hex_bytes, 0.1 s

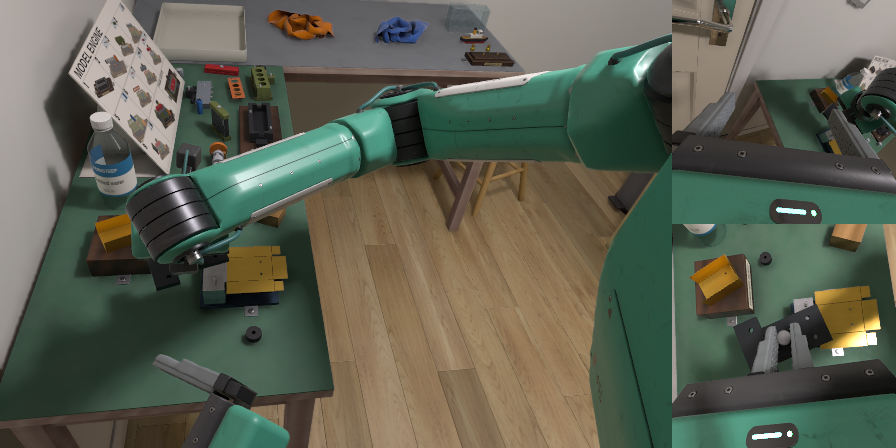R -158 529 486, -13 82 57, 98 1 21, 15. L -119 395 158, -77 40 50, 38 -35 86, 110. Base. Camera 1379, 7 69 72, 99 -10 0

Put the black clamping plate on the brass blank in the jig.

80A8608187688078E1FFF800800800800800800000800800800
